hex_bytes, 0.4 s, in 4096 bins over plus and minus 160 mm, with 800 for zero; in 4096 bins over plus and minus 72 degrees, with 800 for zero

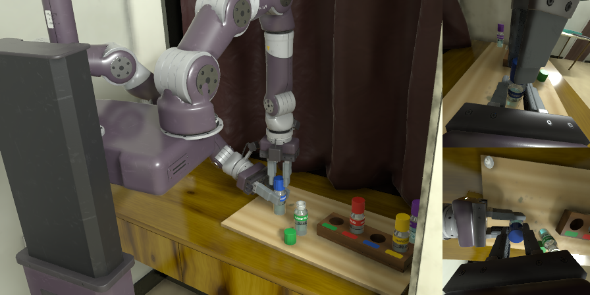R 118 655 1180, -1 100 0, 92 1 -39, 29. L 119 703 1177, 70 27 -66, -69 0 -73, 33. Base. Camera 770, -3 42 91, 100 6 0

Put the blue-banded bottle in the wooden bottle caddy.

8058038007FD7F7800C047FF8008007FB80880365E800800800
